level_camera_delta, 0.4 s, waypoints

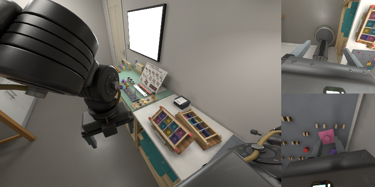R 756 681 252, 0 100 0, 70 1 71, 38. L -90 303 164, 0 100 0, 91 0 40, 110. Base. Camera 1588, 0 60 80, 100 0 0

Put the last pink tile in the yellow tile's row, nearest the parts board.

R497521499 L500500500 B500500500
